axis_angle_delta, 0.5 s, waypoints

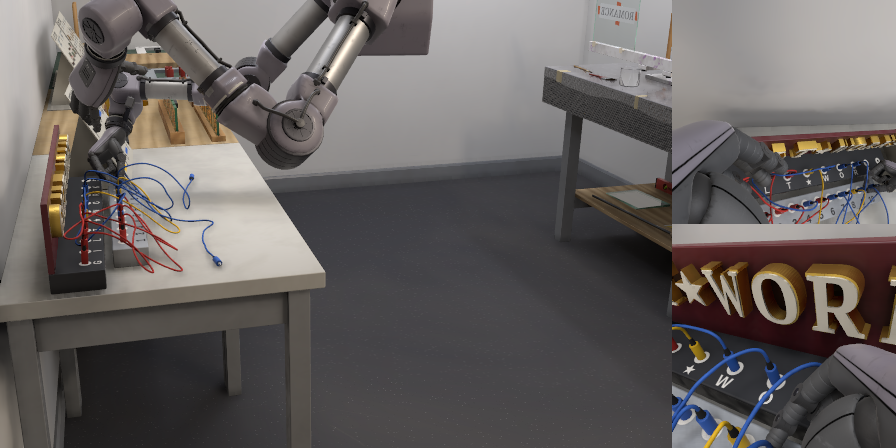R 584 -186 73, -41 55 -73, 90 38 -22, 0, tips 13 41 123, 21 54 124, 5 44 64, -12 41 57, -27 38 52. L 499 249 369, -33 -83 -46, -84 3 55, 96, tips 15 12 123, 26 -105 124, 5 -106 125, -16 -106 122, -40 -102 103. Base. Camera 244 1759 648, -8 -94 -34, -100 9 0

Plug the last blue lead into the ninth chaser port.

right position: -0.8 0.1 -1.5; rotation: -0.58 0.72 0.38 0.7; thumb: 0.3 0.3 -0.1; index: 0.0 -0.2 -0.1; middle: 0.0 0.0 0.1; ring: 0.0 0.1 0.1; little: 0.0 0.1 0.0
left position: -0.2 0.1 -0.1; rotation: 0.40 0.92 0.01 0.1; middle: 0.0 0.0 0.0
base: 0.0 0.0 0.0
